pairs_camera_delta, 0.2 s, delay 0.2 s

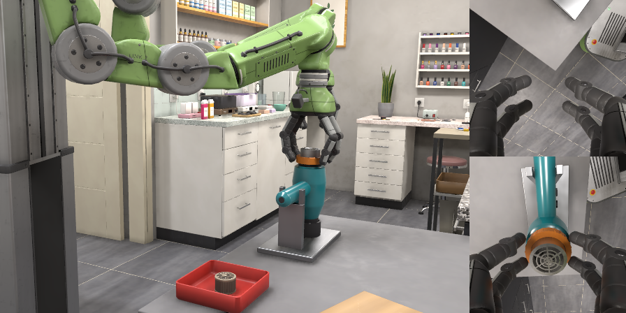R 164 -1 1091, -1 99 16, -87 -9 49, 54, tips 18 -35 147, 18 35 146, -18 35 146, -18 -35 147. L 202 -85 1290, -1 99 16, -99 1 -12, 41, tips 18 29 146, 18 -28 147, -18 -28 146, -18 28 146. Base. Camera 364, 1 -99 -16

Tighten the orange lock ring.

R: position x=+0 y=+0 z=+0 rotation rx=+0.2 ry=-9.1 rz=-1.5 grip=-25 thumb thumb_x=+0 thumb_y=+23 thumb_z=-6 index index_x=+0 index_y=-30 index_z=-8 middle middle_x=+0 middle_y=-30 middle_z=-8 ring ring_x=+0 ring_y=+30 ring_z=-8 | L: position x=+0 y=+0 z=+0 grip=+1 thumb thumb_x=+0 thumb_y=+0 thumb_z=+0 index index_x=+0 index_y=+0 index_z=+0 middle middle_x=+0 middle_y=-1 middle_z=+0 ring ring_x=+0 ring_y=+0 ring_z=+0 | base forward=+0 left=+0 turn_left=+0.0
